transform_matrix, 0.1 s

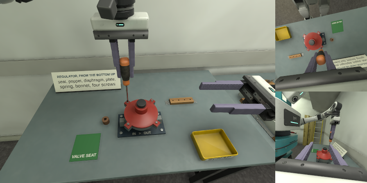R 375 -201 239, 0 100 0, 100 0 0, 71. L 469 39 248, 0 0 -100, -3 100 0, 29. Base. Head 0 46. Camera 150 0 489, 70 0 -72, 0 -100 0
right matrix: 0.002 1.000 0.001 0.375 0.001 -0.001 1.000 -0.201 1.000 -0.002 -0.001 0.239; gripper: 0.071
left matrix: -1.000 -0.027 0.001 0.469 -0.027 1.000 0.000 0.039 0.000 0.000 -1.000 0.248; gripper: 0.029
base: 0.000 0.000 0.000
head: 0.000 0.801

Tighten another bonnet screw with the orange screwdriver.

right matrix: 0.001 1.000 0.000 0.375 0.000 0.000 1.000 -0.201 1.000 -0.001 0.000 0.240
left matrix: -0.899 0.438 0.000 0.468 0.438 0.899 -0.001 0.039 0.000 0.000 -1.000 0.246; gripper: 0.000
head: -0.003 0.800
